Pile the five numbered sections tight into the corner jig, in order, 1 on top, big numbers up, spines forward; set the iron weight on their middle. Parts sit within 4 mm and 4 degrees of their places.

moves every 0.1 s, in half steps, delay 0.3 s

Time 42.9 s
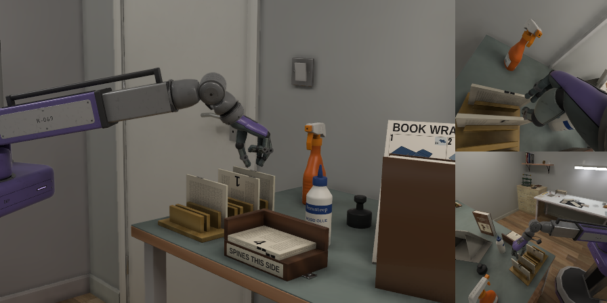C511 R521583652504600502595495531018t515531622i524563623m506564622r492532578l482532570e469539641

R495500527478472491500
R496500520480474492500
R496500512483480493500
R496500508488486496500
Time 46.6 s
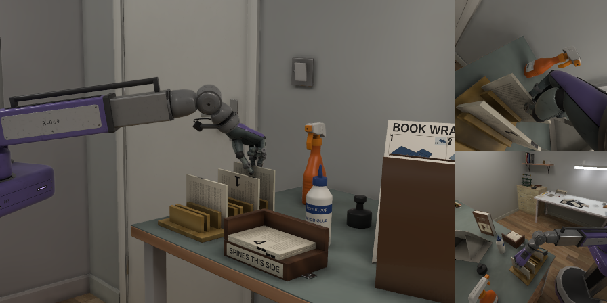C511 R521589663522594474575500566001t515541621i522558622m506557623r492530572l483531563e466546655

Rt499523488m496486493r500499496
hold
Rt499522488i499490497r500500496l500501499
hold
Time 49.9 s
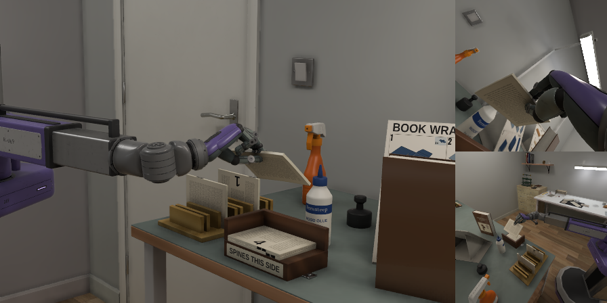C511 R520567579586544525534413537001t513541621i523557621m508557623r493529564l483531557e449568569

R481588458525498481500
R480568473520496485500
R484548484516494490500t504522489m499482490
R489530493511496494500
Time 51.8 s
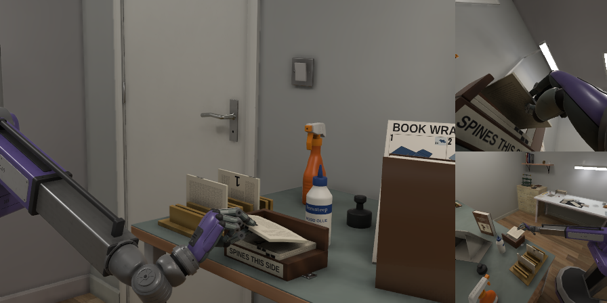C511 R514599561593508536507400506001t513541621i522558622m505556623r493529564l483531557e449614554

R496538508491492493500
R498532507
R496522506
R496514506t503517493i500493498m501487493
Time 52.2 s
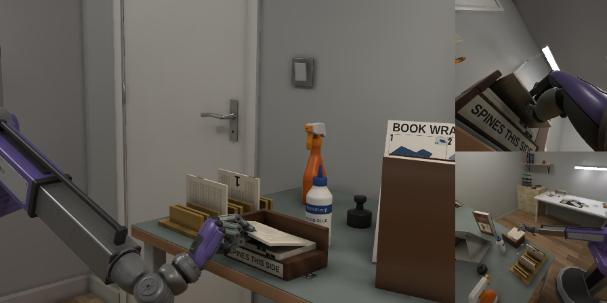C511 R513604562591506540502401510001t513541621i522558622m505556623r493529564l483531557e451618552

R497506503t501506498i500498499m500496498
Rt500500499i500501500m499500500r500500499
Rt500500499m498501500r500500499
Rt500500499i500501500m499501500r499500500
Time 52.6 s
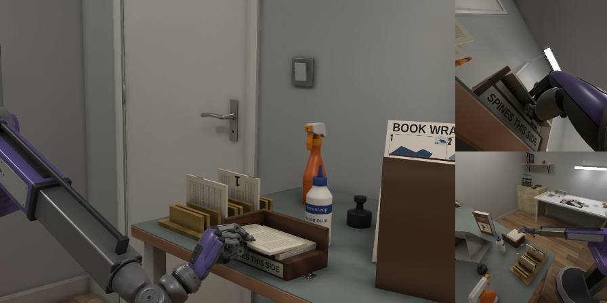C511 R513608563591506540502401511002t513540622i523558621m506556623r493529564l483531557e451623552

Ri500501500m500501500r499500500
Rt500498500i500503500m500503500r500500499
Rt500496500i500504500m500504500r500500499
Rr500500501l500500501
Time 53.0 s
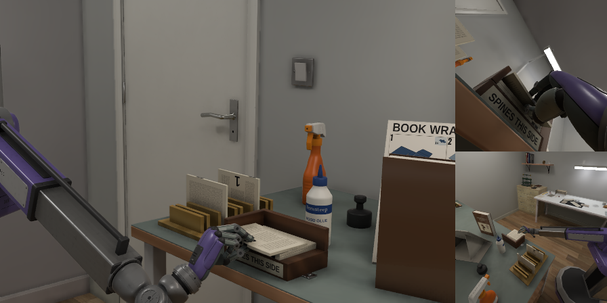C511 R513608563591507541502401511006t513538621i523560622m504558623r492529565l483531557e451623552

Rr500500502l500500502
R496498499t501497501i500500501m500501500r500500503l500500505
R488498489i501501501m501501500r500500505
R478500480t502498500r499500505l500501509
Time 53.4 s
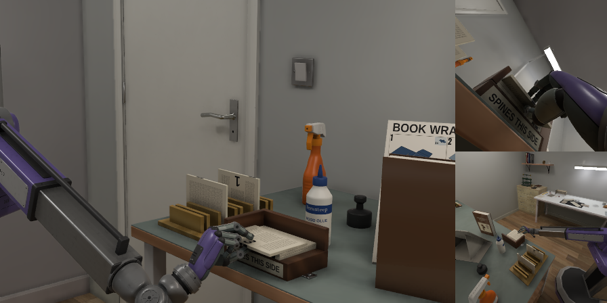C511 R513608563591507541502401511013t513535621i523564622m504562623r493529565l483531557e451623552

R473498476m502501500r499500505
R473494476t501499500r499501503l500501504
R482480485i500499500r500501503l500501502
R495470498r500501502l500501502
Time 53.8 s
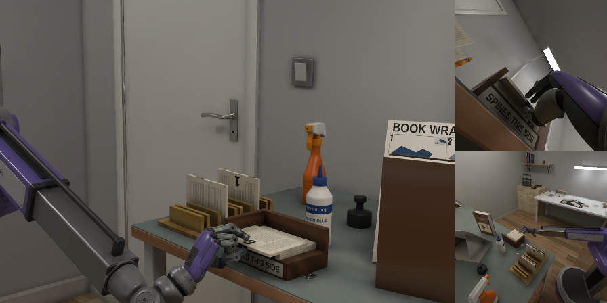C511 R510609560591507541502401511017t514532622i523565623m505563623r492529572l483531564e449623550

R514476516r500501502l500501502
R529490528r500501502l500501502
R529500530l500501502
R523502524
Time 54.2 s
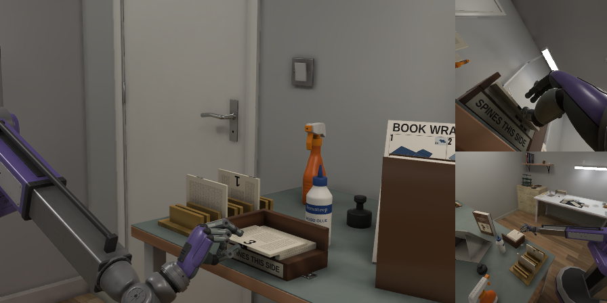C511 R508605558591507541502401512017t515532622i524564623m507563623r492530576l482532567e446620548

R510500516l500500502
R501498510l500500501
Rl500500501
R496498501
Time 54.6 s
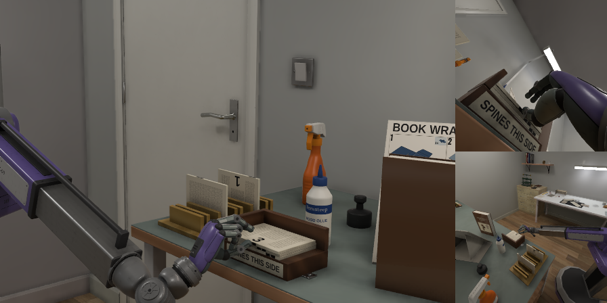C511 R514605564591507541502401511017t515532622i524564623m507564623r492531578l482533569e451620552

R496498501
hold
hold
hold
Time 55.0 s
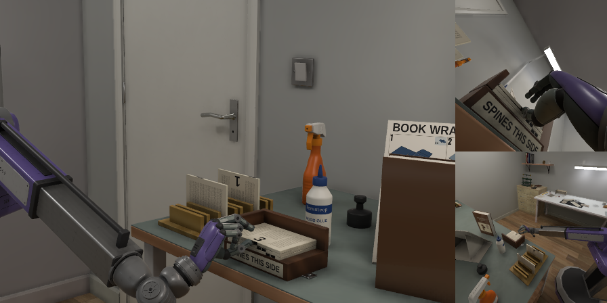C511 R513605564591507541502401511017t515532622i524564623m507564623r492531578l482532570e451620553

R487498492
R475498483
R469494490494500508500
R469486502489500518500
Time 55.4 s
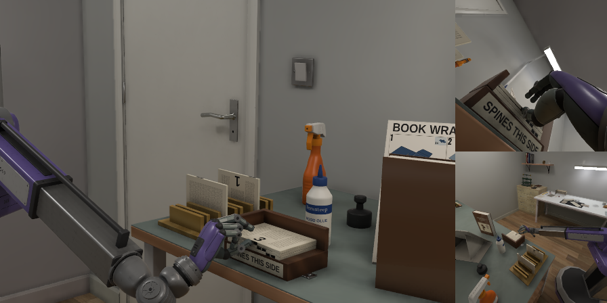C511 R513605564591507541502401511017t515532622i524564623m507564623r492531578l482532570e451620554

R468476517484502527500
R469470532479502531500
R467466545478500533500
R468462553478500533500
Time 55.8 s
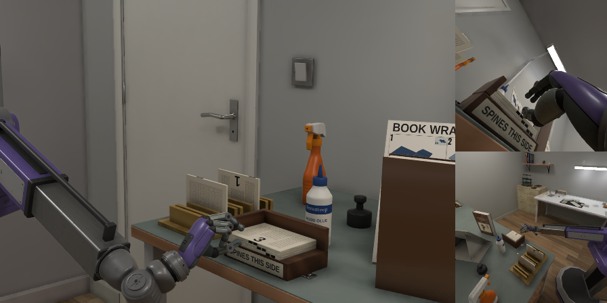C511 R507604563590516540511402516017t515532622i524564623m507564623r492531578l482532570e445616552

R470460561478500533500
R474460571478500533500
R477462580478500533500
R479464586478500533500
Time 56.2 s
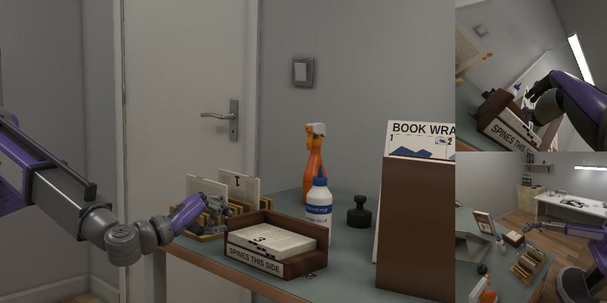C511 R501598573583543534533411532017t515532622i524564623m507564623r492531578l482532570e435597559

R483466591477502531500
R484466594475500532500
R487470596475500532500
R490472594474500530500
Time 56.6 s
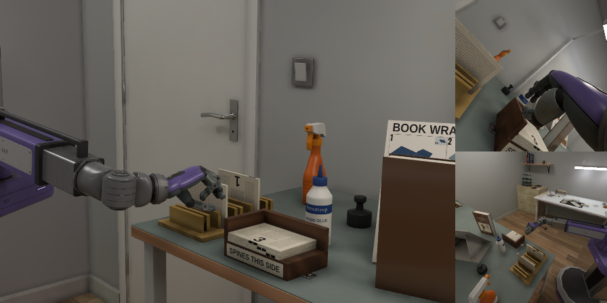C511 R496591589570567525553428545017t515532622i524564623m507564623r492531578l482532570e429577575

R492476592474500530500
R491480590473498531500
R494484587472498529500
R494486580471498527500
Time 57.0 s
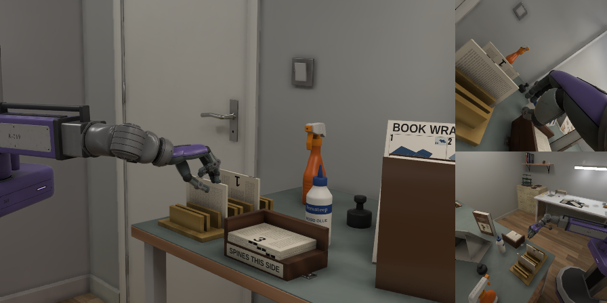C511 R493586609552585510567452556017t515532622i524564623m507564623r492531578l482532570e428560596

R495492572473498526500
R496494561474498524500
R497498546481500517500
R497500528487500511500
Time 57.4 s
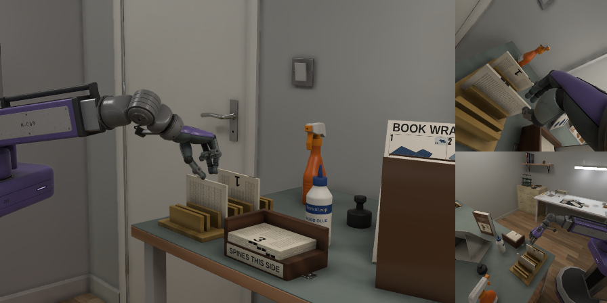C511 R491584626533594491574480564017t515532622i524564623m507564623r492531578l482532570e432547617

R497500516492500507500
R497498510496500506500
R498498505497500503500
hold
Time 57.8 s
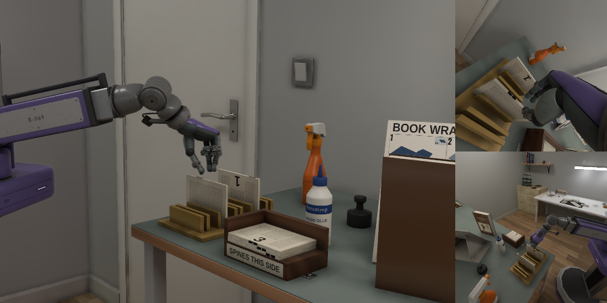C511 R490584635522595479575497566017t515532622i524564623m507564623r492531578l482532570e436541630

hold
hold
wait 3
R497500497
hold
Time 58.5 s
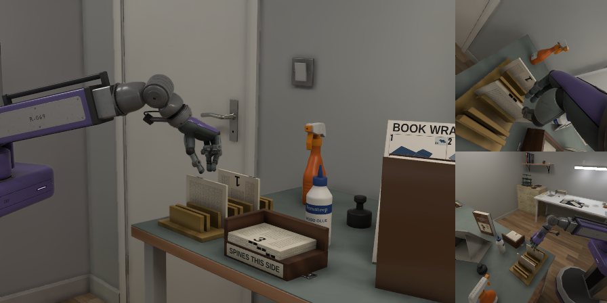C511 R490584636520595477576500566017t515532622i524564623m507564623r492531578l482532570e437540632

hold
R499498498
hold
R497502499
R497522499500498500500
R497542499
R499546498
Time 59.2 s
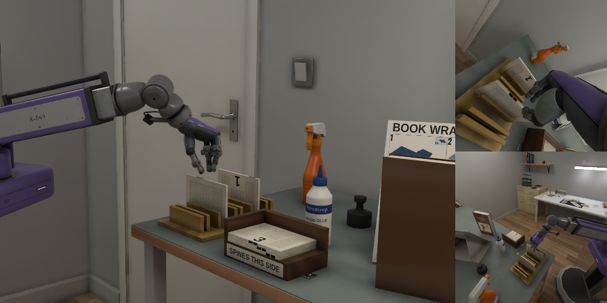C511 R490584635520595477576500566017t515532622i524564623m507564623r492531578l482532570e437541632

R497536499
R497522499
R497510499
hold
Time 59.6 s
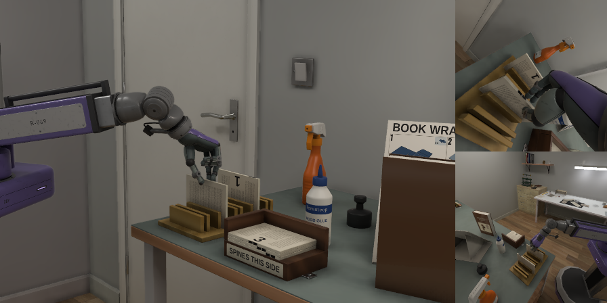C511 R490592635521595477575500566017t515532622i524564623m507564623r492531578l482532570e437546632

hold
Rt500502500i500501501m500497500
Rt500505500i500498500m500494500
Rt500505500i500496500m500494500
Rt500505500i500495499m500494500
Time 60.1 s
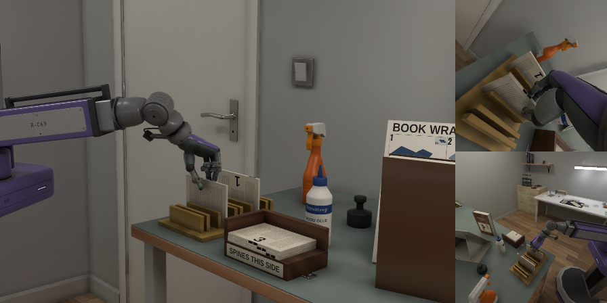C511 R490594635521595477575500566017t515532622i524564623m507564623r492531578l482532570e437549632

Rt500504500m500494500
Rt500502500i500498500m500496500
Rt500499499m500500499
hold
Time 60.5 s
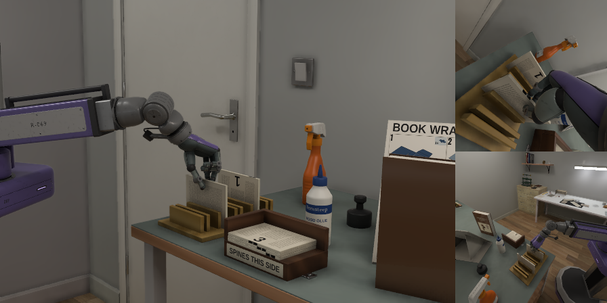C511 R490594635521595477575500566008t515537622i524561622m507557623r492531578l482532570e437549632

Ri500497499
Ri500496499
hold
Ri500502501
